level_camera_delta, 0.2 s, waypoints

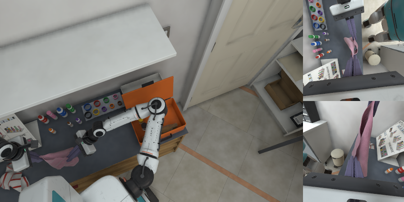R -437 1072 145, -69 55 -46, -55 0 83, 2. L -516 929 125, 0 100 0, 45 0 -89, 2. Base. Camera 1281, 0 91 40, 100 1 0

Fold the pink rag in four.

R530490520508502487501 L506506500500500500501 B500500500
